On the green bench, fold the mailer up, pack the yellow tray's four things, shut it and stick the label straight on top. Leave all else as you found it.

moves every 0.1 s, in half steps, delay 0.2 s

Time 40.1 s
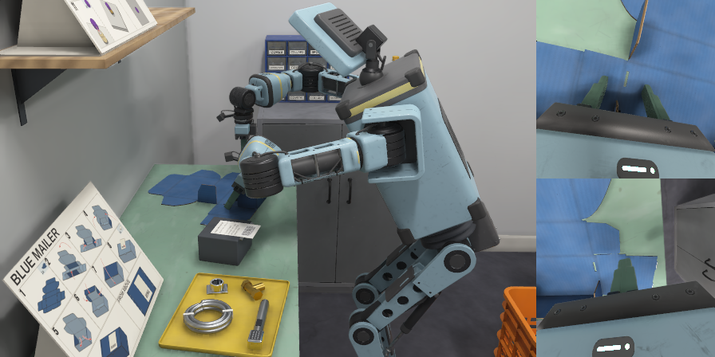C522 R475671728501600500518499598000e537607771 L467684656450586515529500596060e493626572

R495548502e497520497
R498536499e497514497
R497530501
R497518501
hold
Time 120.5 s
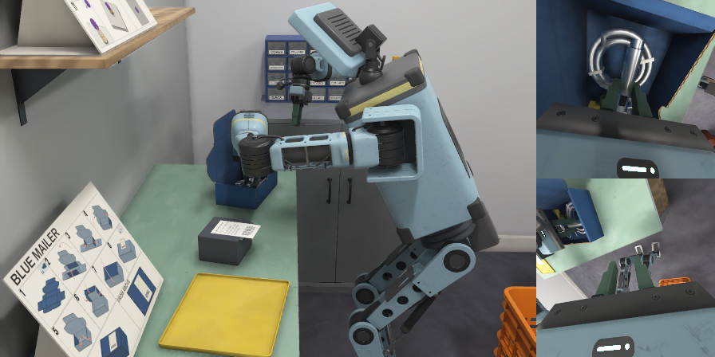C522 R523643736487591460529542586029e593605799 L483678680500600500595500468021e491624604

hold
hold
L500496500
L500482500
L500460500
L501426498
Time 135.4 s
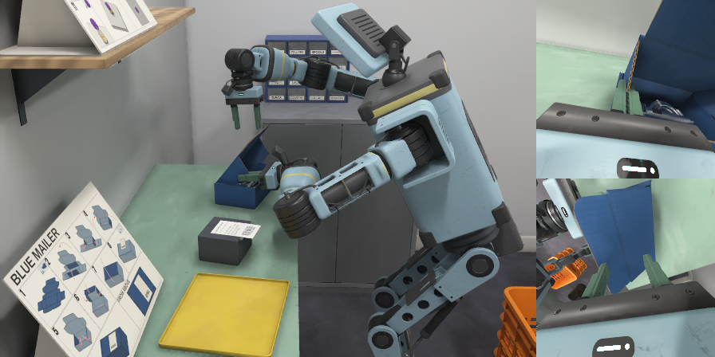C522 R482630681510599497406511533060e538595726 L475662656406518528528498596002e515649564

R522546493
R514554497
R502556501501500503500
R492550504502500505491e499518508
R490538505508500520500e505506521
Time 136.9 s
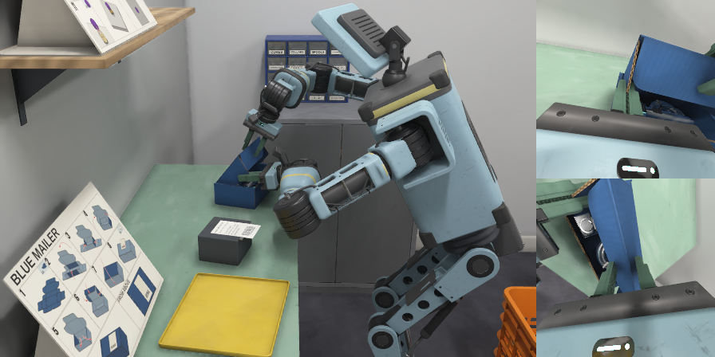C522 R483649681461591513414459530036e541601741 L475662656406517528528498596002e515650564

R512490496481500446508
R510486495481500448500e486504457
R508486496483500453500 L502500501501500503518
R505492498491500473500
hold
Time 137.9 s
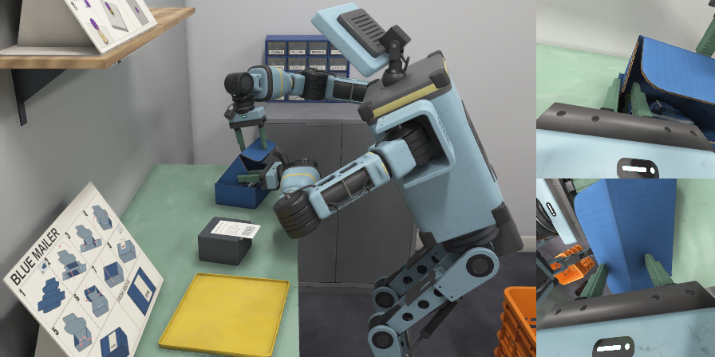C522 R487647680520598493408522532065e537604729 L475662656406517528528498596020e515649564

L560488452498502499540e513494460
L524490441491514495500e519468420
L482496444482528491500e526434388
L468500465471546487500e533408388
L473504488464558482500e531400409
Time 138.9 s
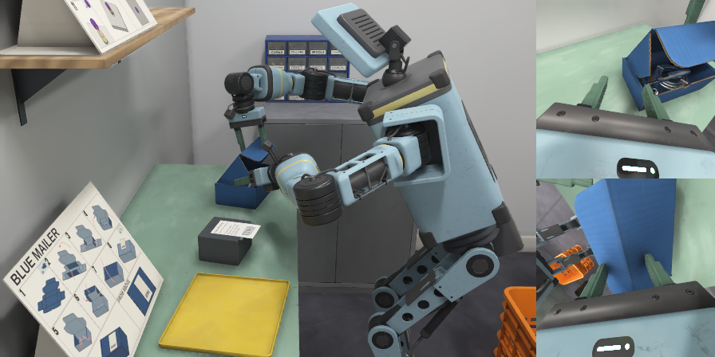C522 R487647680520598493408521532065e537605729 L479660641434545560572517567060e525624533

L493502502483528489500e489438513
L493504502482526491500
L494504500482528491500
L492506505482528491500
L489506513480530491500e474486535
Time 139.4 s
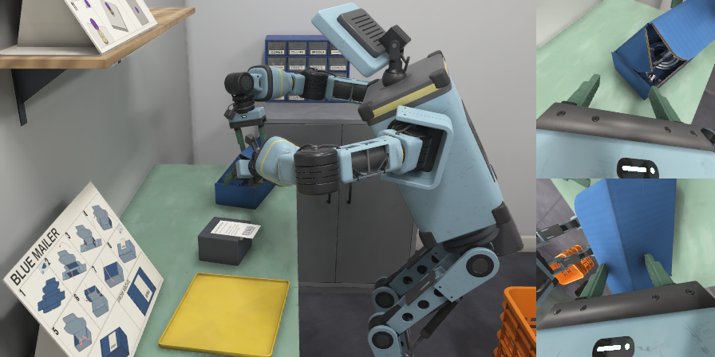C522 R487647680520598493408521532065e537604729 L476660641459562567591519538085e524607534

L491510518480532491500e469510538
L493510519481532489500e470524540
L491510524477538487500e462524556
L486512531469550485500
L488514532469552485500
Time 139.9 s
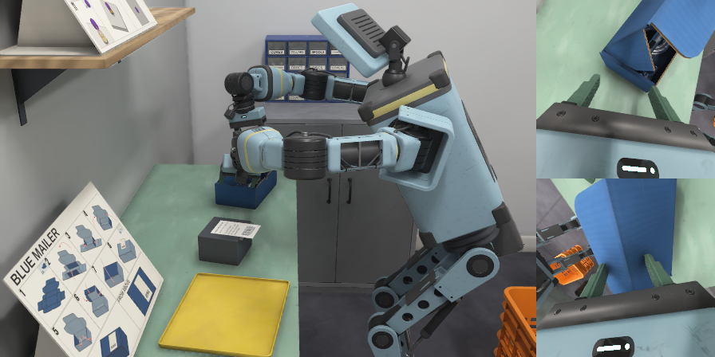C522 R487647680520598493408521532065e537605729 L473662645485576563599514507085e517605543

L491508524478538490500
L494506511487520495500
hold
hold
hold
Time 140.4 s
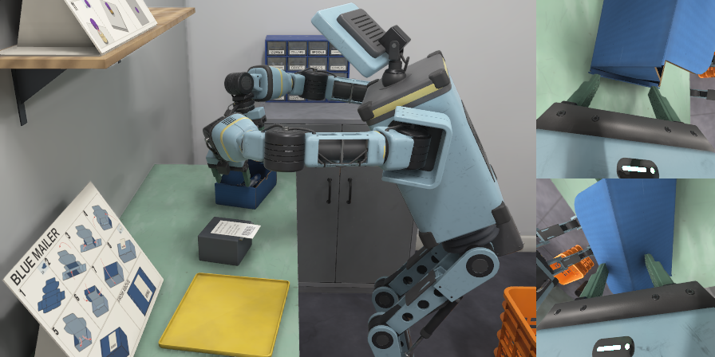C522 R487647680520598493408521532065e537605729 L470664651514588545595500469085e507607564

L498500499500500500500
hold
hold
hold
hold
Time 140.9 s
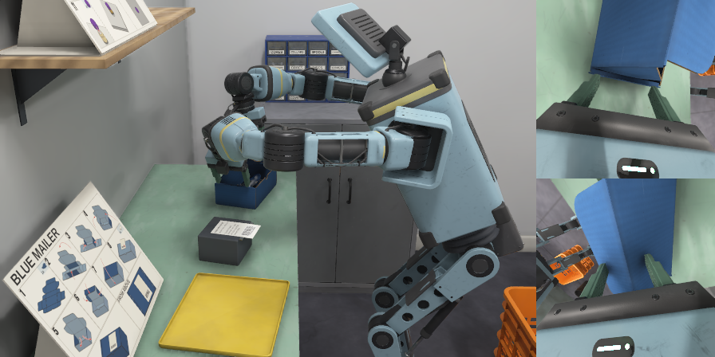C522 R487647680520598493408521532065e537605729 L470664651515588545595500469085e507607565

L500502500
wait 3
L502508507
L501516513
L500520511
L499520504
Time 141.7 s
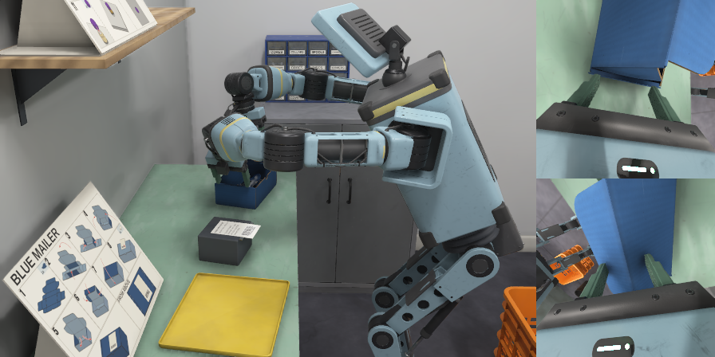C522 R487647680520598493408521532065e537605729 L470665652515588545595500469085e507607565

R499500502499500497500 L499518502
R499500502501500498493 L500522500
R499510502506500517500 L500524500
R503520499513500539488e516480550
R504524500517498547500e521466553
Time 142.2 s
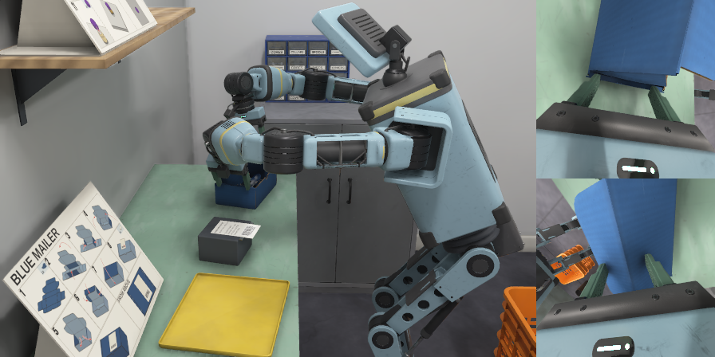C522 R487647680521598493408522532064e536605728 L470668653515588545595500469085e507609566

R504524501517498547490e517474540
R499522502515500542493e513486528 Le499500504
R499518502511500534496
R494514504509500529500
R495518502510500525497
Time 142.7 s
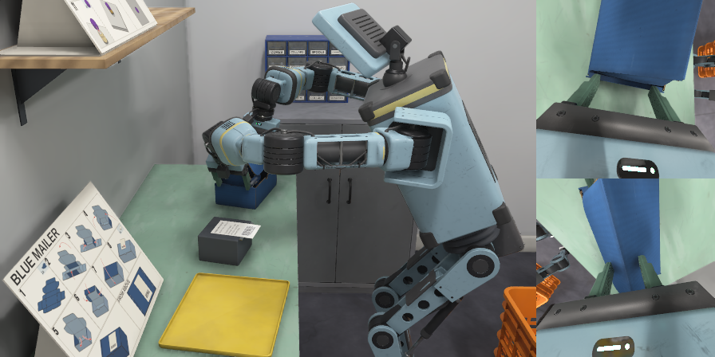C522 R488652679481598507407480531045e541599740 L470668653515588546595500469085e506609566

R497518503509500521500
R499520502507500515500
R502522501504500512500
R504526500503500510500
R504526500504500508500
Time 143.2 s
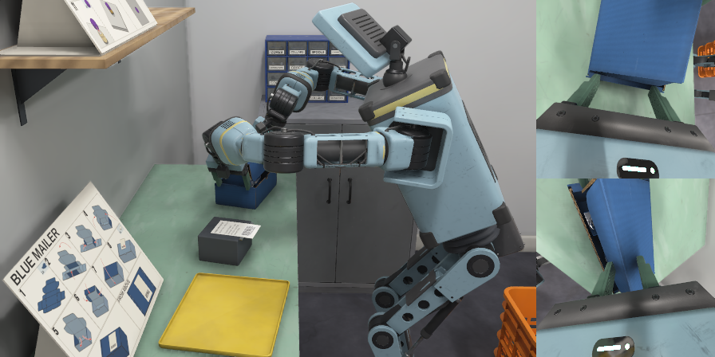C522 R489656679460590514414457529039e542599742 L470668653515588546595500469085e506609566

R504526501502500505500
R504524500500500494503
R504520500495502479520e498508499
R509520499491502471500e498510499 L499512497
R516520497491500473511e499510502 L497496490497500501460
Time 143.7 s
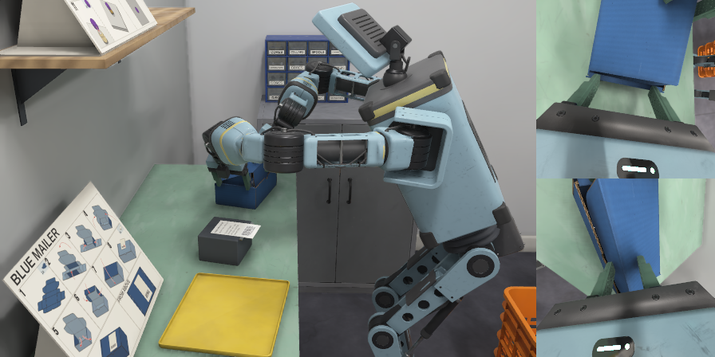C522 R491660678454587515417452528040e541601742 L470668653515588546595500469085e506609566

R518526496495500479500e498514499 L496472475495496513460
R517530495497500486500 L498446459490492533460
R512526496496500492500 L504444448487490548469
R507522498 L509458446487488559500e541434436
R502516501 L507466445487486565500e544436444
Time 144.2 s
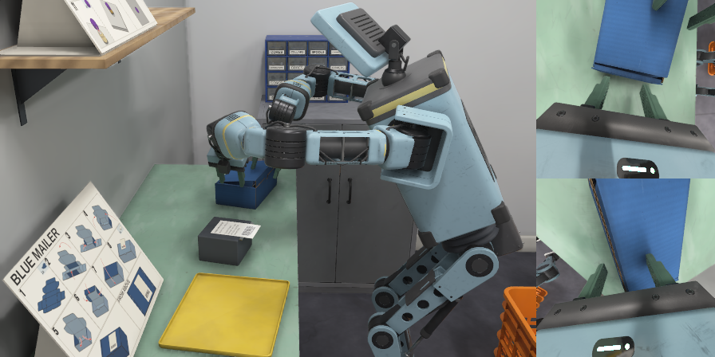C522 R494666677473596509409471531068e541604742 L470663650508590544595506471054e509602560

R502514501501500498500 L510468444485486565500
R502512501 L511464447485486563500
L507468458490488552500
L504478472493492536500
R500508500 L501488485495496519500
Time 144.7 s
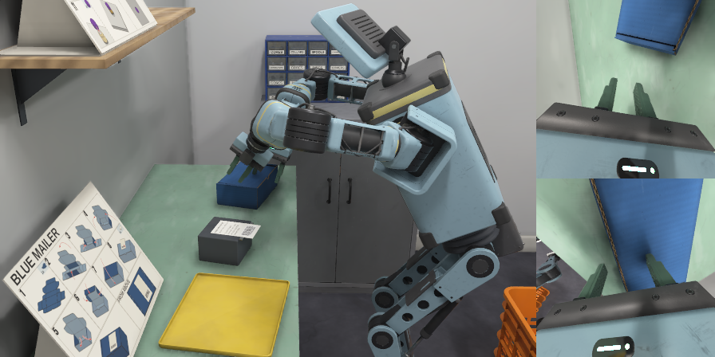C522 R496670677474596508409473531068e541607742 L473651633446580527577559478030e520589545

hold
hold
hold
hold
R502496501
R501482503500500496461
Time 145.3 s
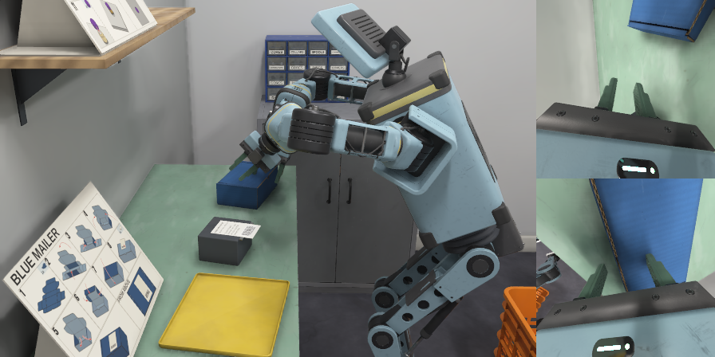C522 R496670677474596508409473531068e541607742 L473648629433571522567571478030e521589543

R496458516
R489438534e515462523
R482432555
R474434569499500497500
R474442569
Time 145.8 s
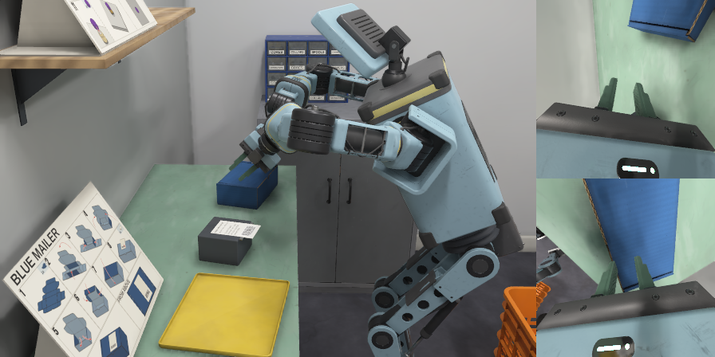C522 R494660682476597508408474531029e542602745 L473648629433571522567571478030e521589543

R477448562
R484464543
R490478526
R496490511
hold
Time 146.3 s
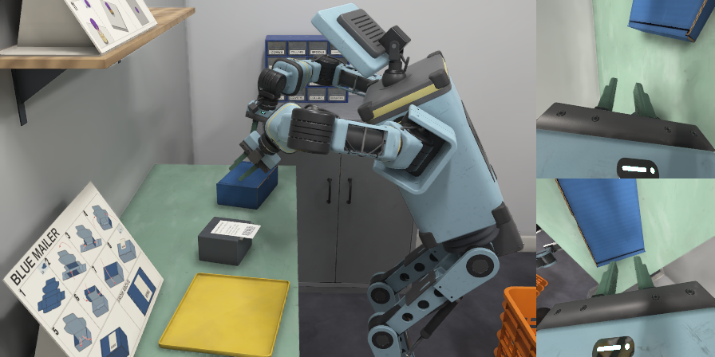C522 R488646698477597508408475531029e548597754 L473648629433571522567571478030e521589543

hold
hold
B498498503
B492491510
B485483519
B481478523
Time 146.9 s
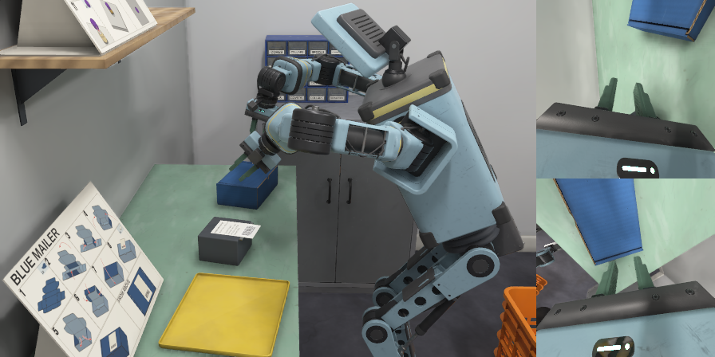C522 R488646699477597508408475531029e549596755 L474648629433571522567571478030e522589543

B482480522
B488487515
hold
R493504495501500498500
hold
